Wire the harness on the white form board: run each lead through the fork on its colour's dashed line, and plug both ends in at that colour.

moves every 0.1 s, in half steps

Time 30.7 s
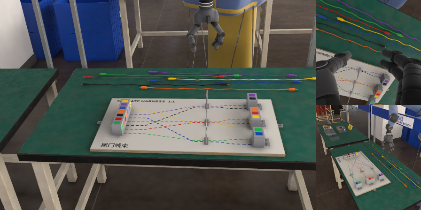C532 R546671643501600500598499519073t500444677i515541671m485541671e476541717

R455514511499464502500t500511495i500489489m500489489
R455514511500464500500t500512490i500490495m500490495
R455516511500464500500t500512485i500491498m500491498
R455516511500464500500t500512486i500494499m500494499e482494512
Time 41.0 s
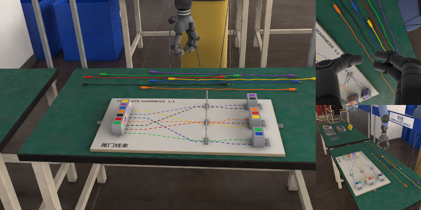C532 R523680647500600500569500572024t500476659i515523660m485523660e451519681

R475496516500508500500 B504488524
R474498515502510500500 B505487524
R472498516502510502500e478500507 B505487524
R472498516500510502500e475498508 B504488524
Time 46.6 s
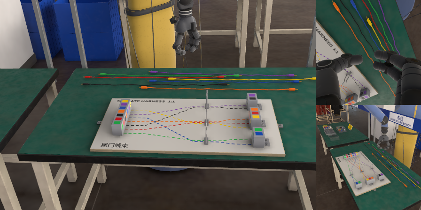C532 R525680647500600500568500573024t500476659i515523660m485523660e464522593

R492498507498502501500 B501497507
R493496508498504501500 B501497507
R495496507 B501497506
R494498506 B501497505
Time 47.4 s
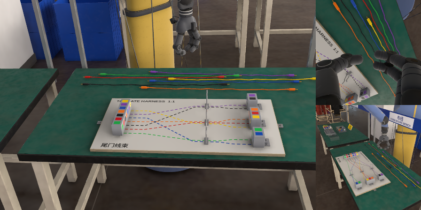C532 R525680647500600500568500573024t500476659i515523660m485523660e467522590

R500496504
R498496505 B500499501
hold
hold
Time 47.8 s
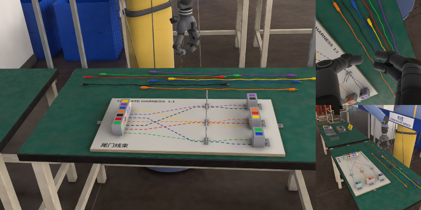C532 R525680647500600500568500573024t500476659i515523660m485523660e467522589

hold
hold
hold
E493501
E473505
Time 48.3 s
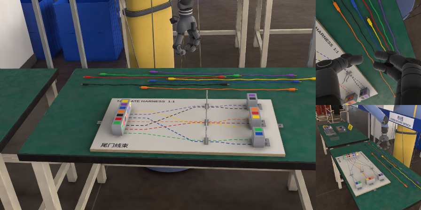C532 R525680647500600500568500573024t500476659i515523660m485523660e467522589

E443511
E410517
E382522
E362526
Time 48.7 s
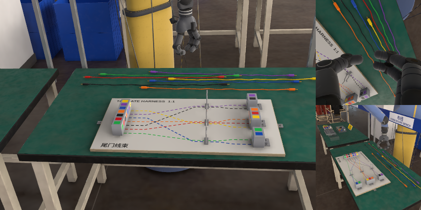C532 R525680647500600500568500573024t500476659i515523660m485523660e467522589

E353527
E355527
E368524
E392520
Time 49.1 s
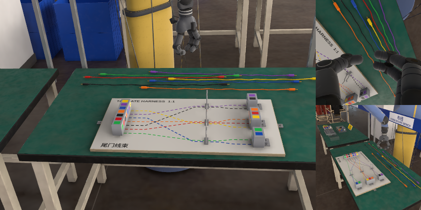C532 R525680647500600500568500573024t500476659i515523660m485523660e467522589

E424514
hold
hold
hold
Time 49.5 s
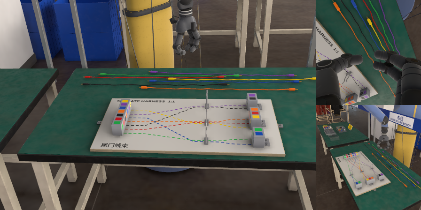C532 R525680647500600500568500573024t500476659i515523660m485523660e467522589

hold
hold
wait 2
R488506503500494500500e461524497
R472516501500488500500e429554497
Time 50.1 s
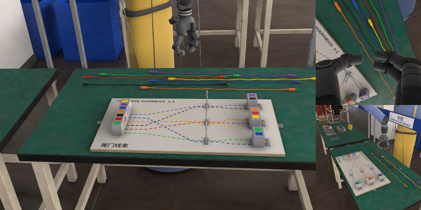C532 R523681647500600500566500575024t500476659i515523660m485523660e465524589

R448530501500480500500e387582500
R430540501500472500500e358600510
R421546500500466498500e350596523
R417550500500466498500e371568528
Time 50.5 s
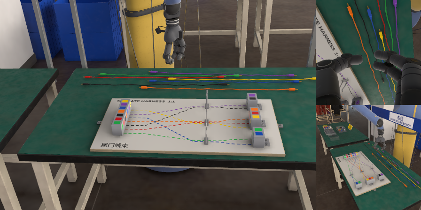C532 R508691646500600500547500588024t500476659i515523660m485523660e438543591

R418550502498466500500e395542527
R422548502498464500500e403528530
R423548499500466500500e405518532
R421552500500470500500
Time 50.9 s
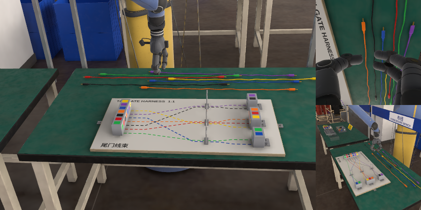C532 R490702646500600500523500597024t500476659i515523660m485523660e418551597

R427546499500476498500e401528545
R438542502500484498500e401536549
R456530502e427532541
R474518501498498500500e455516524
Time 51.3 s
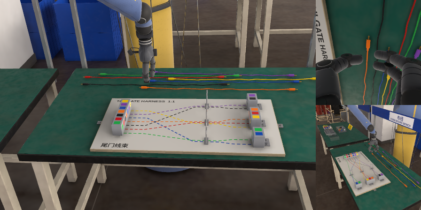C532 R478711645500600500513500599024t500476659i515523660m485523660e401557606

R490506501e478510515
Re487500506
hold
hold
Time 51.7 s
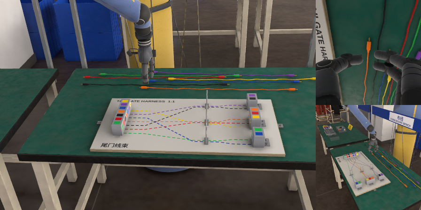C532 R477711645500600500513500599024t500476659i515523660m485523660e399558607

R499512504e489516509
R498528502500502500500e484530514
R498538500e486534514
R498538500500502500500e490534513
